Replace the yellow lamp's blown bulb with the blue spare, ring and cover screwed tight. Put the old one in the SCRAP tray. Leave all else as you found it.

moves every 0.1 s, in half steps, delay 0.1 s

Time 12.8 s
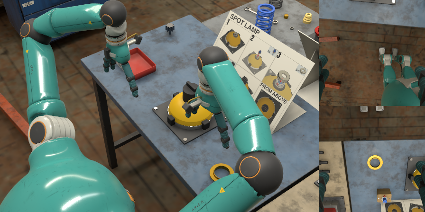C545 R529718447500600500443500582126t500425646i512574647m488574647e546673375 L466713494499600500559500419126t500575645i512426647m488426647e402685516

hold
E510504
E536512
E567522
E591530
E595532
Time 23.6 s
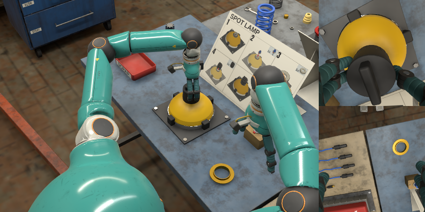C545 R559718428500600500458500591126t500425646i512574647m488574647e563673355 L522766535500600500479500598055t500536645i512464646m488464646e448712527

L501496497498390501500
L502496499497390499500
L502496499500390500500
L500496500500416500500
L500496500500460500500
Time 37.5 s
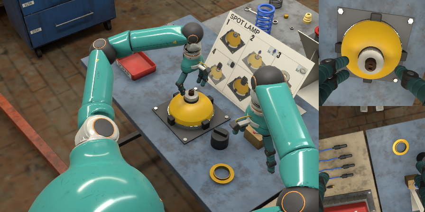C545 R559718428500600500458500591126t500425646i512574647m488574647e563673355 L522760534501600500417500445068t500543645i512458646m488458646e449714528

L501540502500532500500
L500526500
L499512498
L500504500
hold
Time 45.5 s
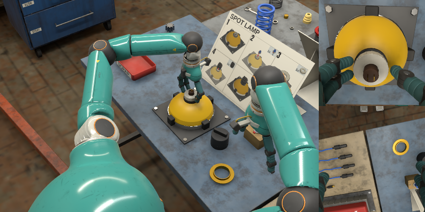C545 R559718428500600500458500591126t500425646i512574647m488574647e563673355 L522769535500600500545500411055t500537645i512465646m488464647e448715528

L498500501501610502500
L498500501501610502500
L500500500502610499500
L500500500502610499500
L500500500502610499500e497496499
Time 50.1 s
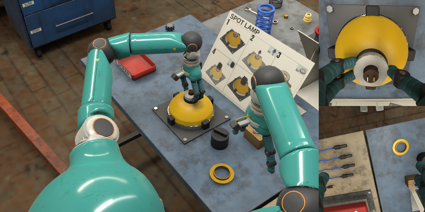C545 R559718428500600500458500591126t500425646i512574647m488574647e563673355 L521769535500600500438500578043t500530645i512471646m488470647e448713527

L502500499498392501500
L500500500500424500500
L500500500500466500500
hold
hold
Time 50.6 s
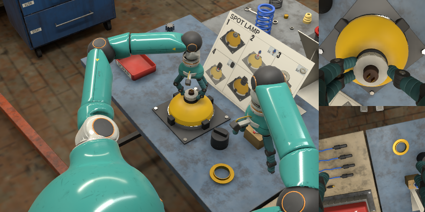C545 R559718428500600500458500591126t500425646i512574647m488574647e563673355 L521768535500600500403500524043t500530645i512471646m488470647e447713527

Lt500484496i500512498m500513497
Lt500496499i500503499m500503499
Lt500501500i500499500m500499500
Lt500502500i500498500m500498500
Lt500503500i500497500m500497500
Lt500504500i500496500m500496500
Lt500504500i500496500
hold
L500500500500510500500
L500500500500544500500
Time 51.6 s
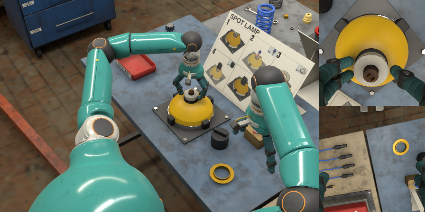C545 R559718428500600500458500591126t500425646i512574647m488574647e563673355 L521768535500600500403500525055t500536645i512465646m488464647e448713527

L500500500502574499500
L500500500502586499500
L501500502502588499500
L503500501500586500500
L502500499501586502500
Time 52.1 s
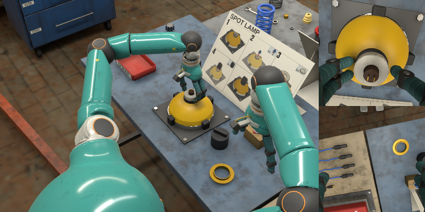C545 R559718428500600500458500591126t500425646i512574647m488574647e563673355 L522768535501600500443500582055t500537645i512465646m488464647e447714527

L500500500503586501500e502496499
L500500500502576499500
L500498500500544500500
hold
hold
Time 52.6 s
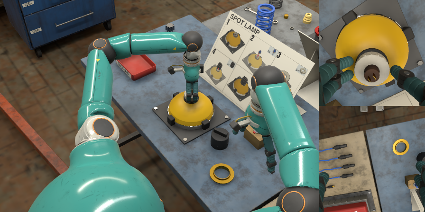C545 R559718428500600500458500591126t500425646i512574647m488574647e563673355 L522768535500600500499500600055t500537645i512465646m488464647e448713527

Lt500499500i500501500m500502500
Lt500490500i500510500m500510500
Lt500496500i500503500m500503500
Lt500488498i500509499m500509499
Lt500481495i500513497m500514497
Lt500477493i500517496m500517495
hold
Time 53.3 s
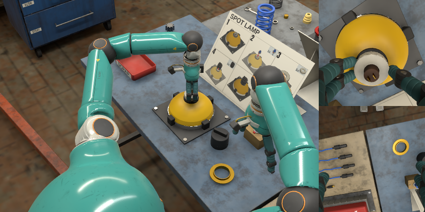C545 R559718428500600500458500591126t500425646i512574647m488574647e563673355 L522768535500600500499500600045t500532645i512470646m488470647e448714527

L500500500500474500500t500475492i500518495m500519495
L500500500500438500500
L499500498499418498500
L499500498499412498500
L499500498498412501500
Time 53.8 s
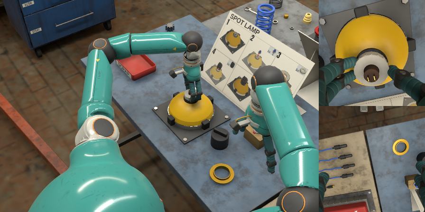C545 R559718428500600500458500591126t500425646i512574647m488574647e563673355 L522768535500600500462500592043t500531645i512471646m488470646e448713527

L499500498498412501500
L499500498498412501500
L499500498498414501500
L500498500500438500500
L500496500500474500500
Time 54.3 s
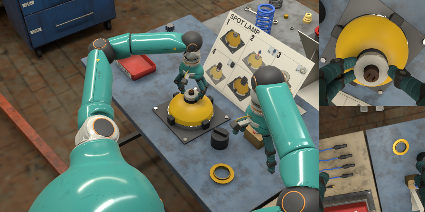C545 R559718428500600500458500591126t500425646i512574647m488574647e563673355 L522768535500600500406500535043t500531645i512471646m488470646e448714527

L500492500
L500488500
L500490500500500500500
hold
hold
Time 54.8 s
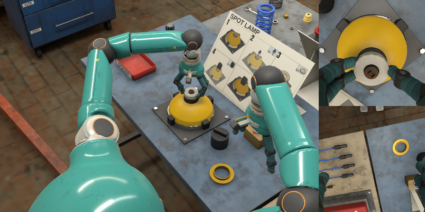C545 R559718428500600500458500591126t500425646i512574647m488574647e563673355 L522766535500600500403500523043t500531645i512471646m488470646e448713527

L500494500
L501488502
L499474503500502500500e501486497
L491462504500508500500
L469460515500528500500
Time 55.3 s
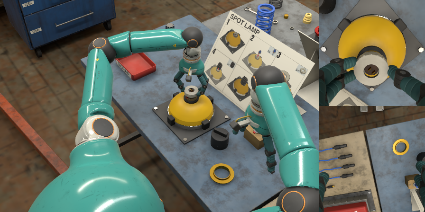C545 R559718428500600500458500591126t500425646i512574647m488574647e563673355 L522763535500600500403500524043t500531645i512471646m488470646e448712527

L445472528500548500500
L420488541500568500500
L406504549502586499500
L404524550502594499500
L407544547503596501500
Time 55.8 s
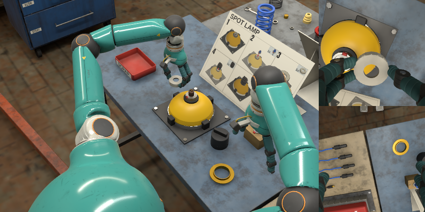C545 R559718428499600500458500591126t500425646i512574647m488574647e563673355 L505758544500600500427500568043t500531645i512471646m488470646e433706524

L412562544501596502500
L418574541501594502500
L429582536503582501500
L443582529502566499500
L465580519500544500500
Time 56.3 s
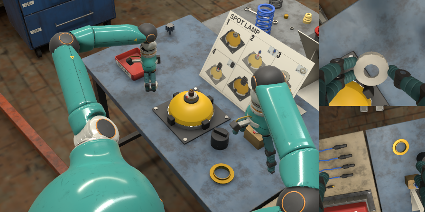C545 R559718428499600500458500591126t500425646i512574647m488574647e563673355 L482775555500600500503500600043t500531645i512471646m488470646e420699517

L482572509500522500500
L495558503500510500500
L500538500
L500522500
L499512498
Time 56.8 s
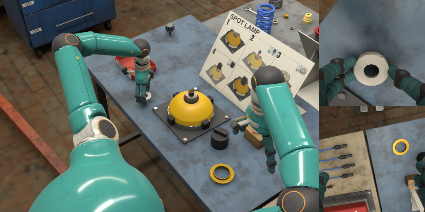C545 R559718428499600500458500591126t500425646i512574647m488574647e563673355 L477792558500600499526501597043t500531645i512471646m488470646e422702519

L499506498
hold
L500504500
hold
Lt500481495i500514497m500514497
Lt500494499i500505499m500505499
Lt500501500i500499500m500499500
Lt500502500i500498500m500498500
Lt500503500i500497500m500497500
Lt500504500i500496500m500496500
hold
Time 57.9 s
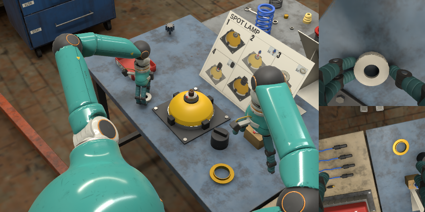C545 R559718428500600500458500591126t500425646i512574647m488574647e563673355 L477794558500600500526500597048t500534645i512469646m488468646e423702519

Lt500502500i500496501m500496501
Li500496501m500496501
Li500495501m500495501
L499502498
L499490498500502500500
L499474498502506499500i500496500m500496500
L504440498502520499500i500499500m500499500e481490489
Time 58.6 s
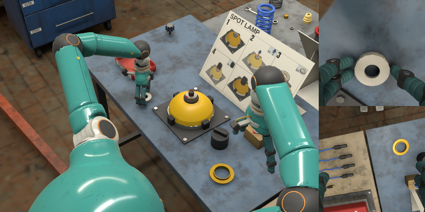C545 R559718428499600500458500591126t500425646i512574647m488574647e563673355 L477793558500600499526501597056t500536645i512464647m488463647e422702519

L509412496500536500500i500501500m500501500
L527400487500552500500m500502500
L546402476501564502500
L571412464501570502500
L589424455500570500500
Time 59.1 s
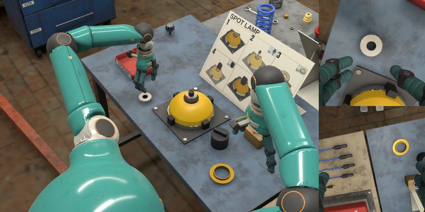C545 R559718428500600500458500591126t500425646i512574647m488574647e563673355 L482771555500600500561500579056t500537645i512464647m488463647e420699517

L600442450500568500500
L605458446500568500500
L607476445500566500500
L601492447500560500500e591530523
L580500459500546500500e575518513
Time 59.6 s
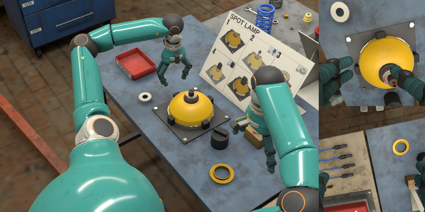C545 R559718428500600500458500591126t500425646i512574647m488574647e563673355 L509756541500600500597500526056t500537645i512464647m488464647e437707525

L551500473500530500500
L523500487500516500500
L507500497
hold
hold
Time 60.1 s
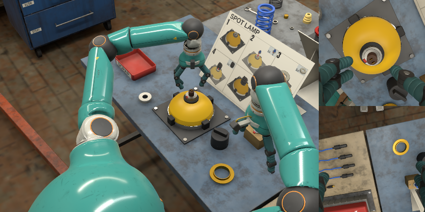C545 R559718428500600500458500591126t500425646i512574647m488574647e563673355 L522756535500600500600500500056t500537645i512464647m488464647e449710527

L500504500t500496500i500504500m500504500
L501510502t500488500i500512500m500512500
L502518504i500512500m500512500
L502524504t500493500i500508500m500508500
L501526502t500494499i500505499m500505499
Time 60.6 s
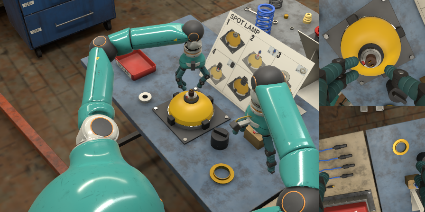C545 R559718428500600500458500591126t500425646i512574647m488574647e563673355 L522759535500600500600500500036t500526645i512474647m488474647e449711527

L501524502t500497500i500503500m500504500
L501522502t500494499i500505499m500506499
L500522500t500487496i500511497m500511497
L500516500t500498500i500502500m500502500
L500508500t500504502i500498501m500497501
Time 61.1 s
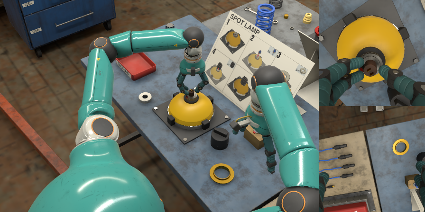C545 R559718428500600500458500591126t500425646i512574647m488574647e563673355 L522765536500600500600500500017t500516643i512482645m488483645e449712527

L500504500t500508503
Lt500504501
Lm500499500
hold
Lt500496500i500504500m500504500
Lt500489500i500511500m500511500
Lt500497499i500502499m500502499
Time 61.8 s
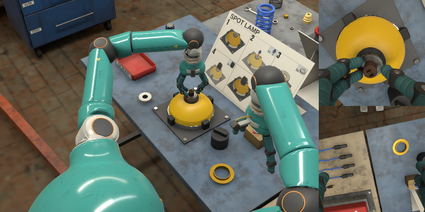C545 R559718428500600500458500591126t500425646i512574647m488574647e563673355 L522766536500600500600500500024t500521645i512480647m488480647e449712527

Lt500498500i500502500m500502500
Lt500499500i500501500m500501500
Lt500494499i500504500m500505500
Lt500491497i500507498m500507498
hold
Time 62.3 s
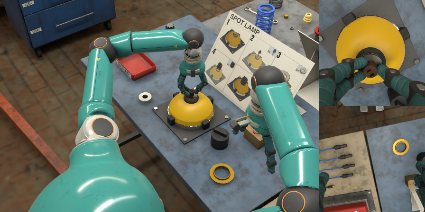C545 R559718428500600500458500591126t500425646i512574647m488574647e563673355 L522766536500600500600500500013t500515645i512486646m488484647e449712527

Lm500507497
L500490500
L500476500
L500456500m500507498
L499442503
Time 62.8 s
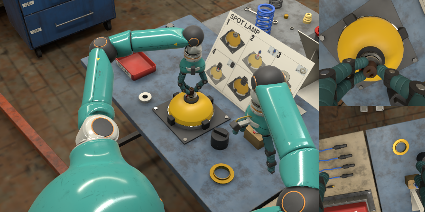C545 R559718428500600500458500591126t500425646i512574647m488574647e563673355 L522762536500600500600500501012t500515645i512487646m488485646e449712527

L494440510504500500500
L483444524509500500500
L462462549518498500500
L444482573529498500500
L433496587536500501500
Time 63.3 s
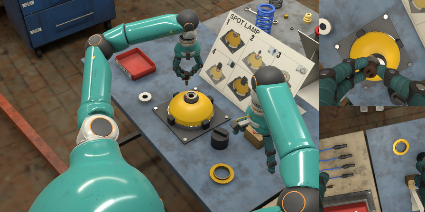C545 R559718428499600500458500591126t500425646i512574647m488574647e563673355 L516749544500599510600500501012t500515645i512487646m488485647e447708526

L428504594537500502500
L425516598538498502500
L427526597540498501500t500493497i500505498m500508497
L428534596538500502500t500492497i500506498
L428538596538500500500t500491497i500507498m500509497
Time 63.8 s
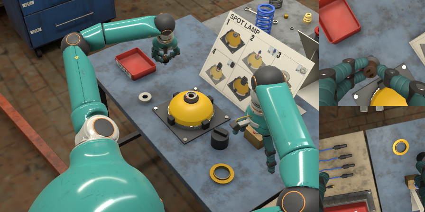C545 R559718428499600500458500591126t500425646i512574647m488574647e563673355 L496752571498590544600501502012t500514645i512487646m488485647e429703522

L429540594539498499500e459486480
L428542594539498499500
L432544590536500501500t500490496m500509497
L436548584531500501500
L449552569524500500500
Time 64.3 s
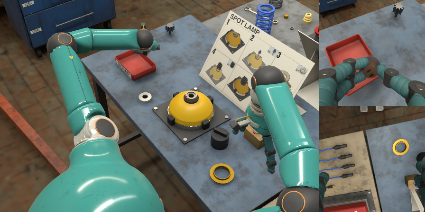C545 R559718428500600500458500591126t500425646i512574647m488574647e563673355 L477763597497569572600501503011t500514645i512487646m488485647e419699517

L461554552515500499500
L475546532508498498500
L487534515
L496516506t500492497i500505498m500508497
Lt500494498i500504499m500507498
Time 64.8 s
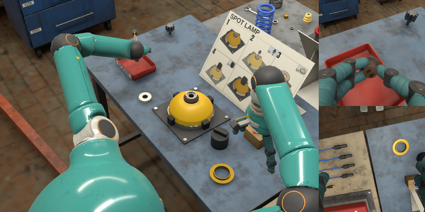C545 R559718428500600500458500591126t500425646i512574647m488574647e563673355 L469774607497562579600500504011t500514645i512487646m488485647e421702519

hold
hold
L500508500
L498518501
L496532502
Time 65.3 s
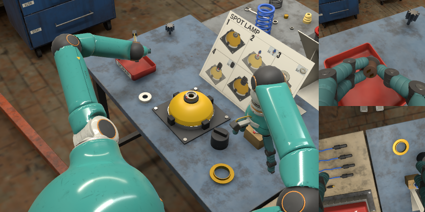C545 R559718428500600500458500591126t500425646i512574647m488574647e563673355 L469775608497562579600500504012t500515645i512487646m488485647e422702519

L498540501
L497538499
L497532499
L498520501
L500512500
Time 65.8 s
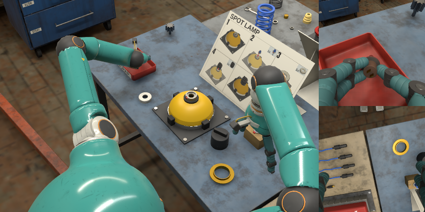C545 R559718428500600500458500591126t500425646i512574647m488574647e563673355 L468785608497561579600500504012t500515645i512487646m488485647e424706521

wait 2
L500500500
hold
Lt500495498i500503499m500505498
Lt500498499i500501499m500502499
Lt500501500i500499500m500499500
Lt500502500i500498500m500498500
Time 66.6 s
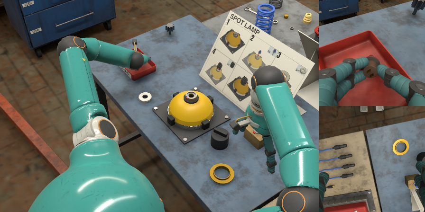C545 R559718428500600500458500591126t500425646i512574647m488574647e563673355 L468786608497561579600500504013t500515645i512487646m488485647e425706522

Lt500503500i500496500m500497500
Lt500504500i500495500m500496500
Lt500508500i500491500m500492500
Lt500507500i500492500
hold
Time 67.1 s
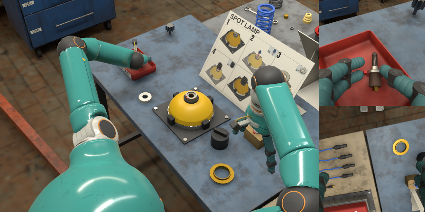C545 R559718428500600500458500591126t500425646i512574647m488574647e563673355 L468786608497561579600500504026t500522645i512480646m488478647e425706522

Lm500498500
hold
L500496496
L501488488
L501472479
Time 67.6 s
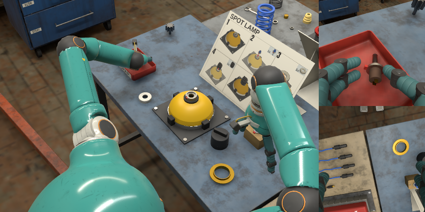C545 R559718428500600500458500591126t500425646i512574647m488574647e563673355 L468785607497561579600500504033t500525645i512476646m488475647e425706522

L504456476499500498500
L516438473495492489500
L534428468490482478500
L557428457483472468500
L574434447478462459500
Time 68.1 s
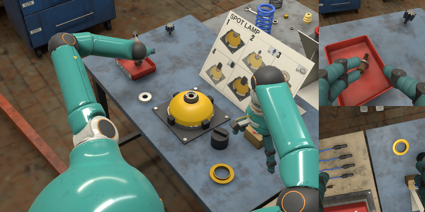C545 R559718428500600500458500591126t500425646i512574647m488574647e563673355 L474770599498566575598488513033t500525645i512475646m488475647e420700518

L583444441474454455500
L588452434471448454500
L588468429473446457500
L588482425472444460500
L589492422472444465500
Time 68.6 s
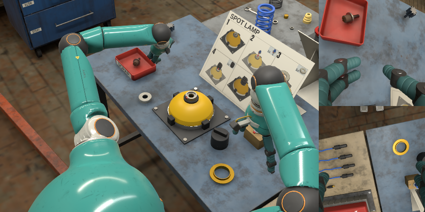C545 R559718428500600500458500591126t500425646i512574647m488574647e563673355 L497758581498583556570461560033t500525645i512475646m488475647e427703521

L590496419473442466500e572522521
L589498418472438469500
L589496418474436473500
L589502418473436475500
L589500418472436478500
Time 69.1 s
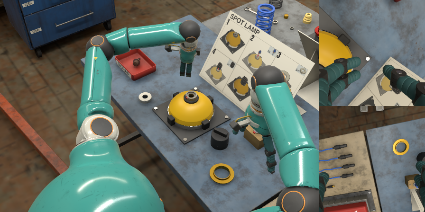C545 R559718428500600500458500591126t500425646i512574647m488574647e563673355 L521757558499594533513467594033t500525645i512475646m488475647e447710527

L587500418472434482500
L588500420472434487500e589512491
L588502420473436491500e592506483
L587504418477440493500e587512478
L587512418482456495500e581518475
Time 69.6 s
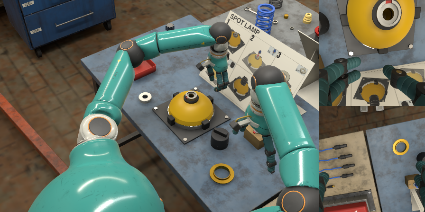C545 R559718428500600500458500591126t500425646i512574647m488574647e563673355 L546758535499600508452493587033t500525645i512475646m488475647e471714525

L587518418488472497500e585516468
L587524417493484499500
L585530418
L580534422
L574530432
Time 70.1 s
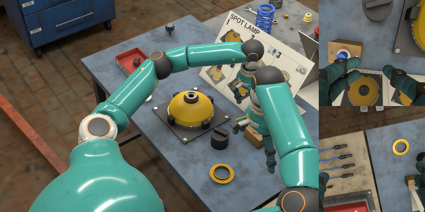C545 R559718428500600500458500591126t500425646i512574647m488574647e563673355 L570764512500600500436500577033t500525645i512475646m488475647e495719515

L555522447
L535512466
L515506486
hold
L500502500
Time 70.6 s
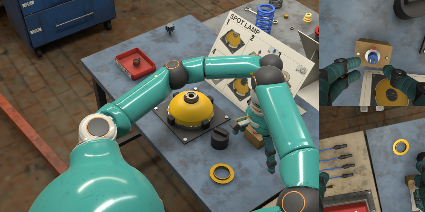C545 R559718428500600500458500591126t500425646i512574647m488574647e563673355 L581768502500600500436500577033t500525645i512475646m488475647e507721506

hold
Lt500498500i500503500m500503500
L498508501t500497499i500502500m500504499
L496516502t500498500i500502500m500502500
L495528504500498500500t500497499i500502499m500503499
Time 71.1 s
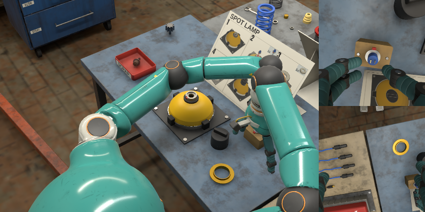C545 R559718428500600500458500591126t500425646i512574647m488574647e563673355 L580769502500600500436500577029t500523645i512477646m488478647e507721506

L495534503t500501500i500499500m500501500
L496534502t500500501i500500501m500499500
L500530500t500501501i500500501m500499501
L500522500m500499500
L500514500
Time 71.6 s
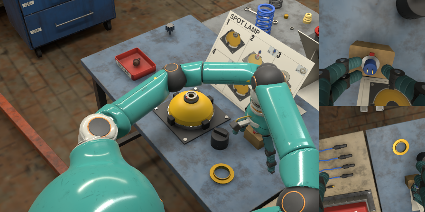C545 R559718428500600500458500591126t500425646i512574647m488574647e563673355 L580778503500600500435500576028t500523646i512478647m488478647e506726507

L500508500
hold
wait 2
Lt500491500i500509500m500508500
Lt500498500i500502500m500501500
Lt500494498i500505498m500504499
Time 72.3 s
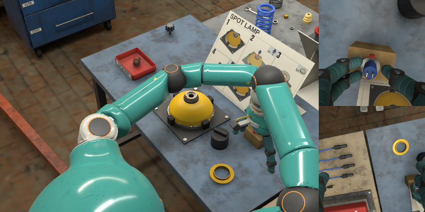C545 R559718428500600500458500591126t500425646i512574647m488574647e563673355 L580779503500600500435500576026t500522646i512479647m488479647e505727507

Lt500494500i500506500m500505500
Lt500495500i500505500m500504500
Lt500497501m500504501
Lt500499499i500501499m500501499
Lt500495498i500503499m500504499
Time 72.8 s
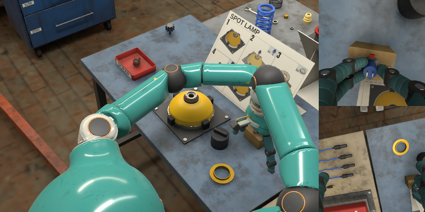C545 R559718428500600500458500591126t500425646i512574647m488574647e563673355 L580779503500600500435500576014t500515646i512486647m488484647e505726507

Lt500492497i500505498m500506498
Lt500491497i500506498m500507498
L500494500i500506498
L500486500t500492497m500508497
L500470500
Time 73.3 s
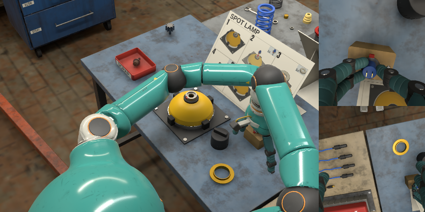C545 R559718428500600500458500591126t500425646i512574647m488574647e563673355 L580778503500600500435500576011t500514645i512487646m488484647e505726507

L500452500
L495440504
L486436509
L467438518
L441440535
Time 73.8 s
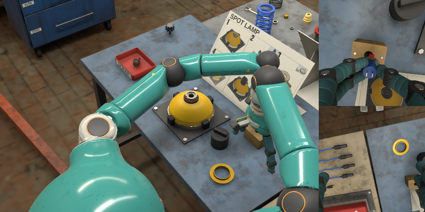C545 R559718428499600500458500591126t500425646i512574647m488574647e563673355 L577764504500600500435500576011t500514645i512487646m488484647e505720508

L420446547
L408450553
L401458558
L396468561
L394482562
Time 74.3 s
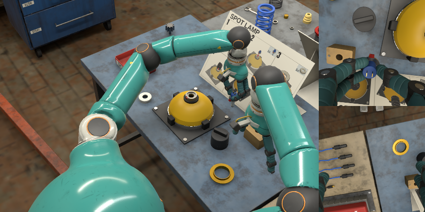C545 R559718428499600500458500591126t500425646i512574647m488574647e563673355 L554751517501600500435500576011t500514645i512487646m488484647e485714520

L392494562
L398502560
L406506554
L427506542
L453506527
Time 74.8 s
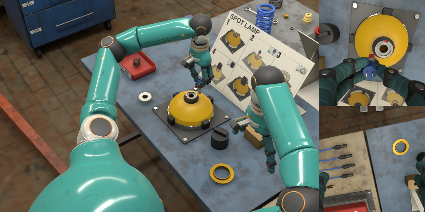C545 R559718428499600500458500591126t500425646i512574647m488574647e563673355 L526750533501600500435500576011t500514645i512487646m488484647e457711527

L476506514
L492504506
L499500503
hold
hold
L499506498
